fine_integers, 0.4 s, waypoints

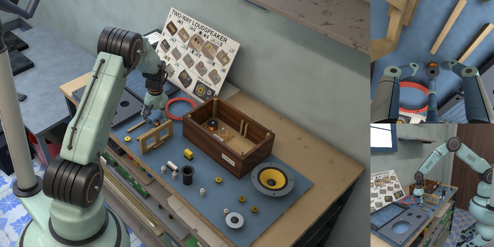R 465 265 32, 0 0 -100, 1 100 0, 42, tips 0 -29 147, 25 15 147, -25 15 147. Base. Camera -233 -644 1115, 49 52 -70, 73 -68 0
46518,26541,3178,-121,-31404,35,4200,0,-2921,14662,2478,1452,14657,-2507,1469,14670,0,0,0

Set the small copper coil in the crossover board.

46519,26542,2678,-125,-31419,24,4007,0,-2670,14665,2296,1306,14662,-2324,1323,14674,-33,-18,0
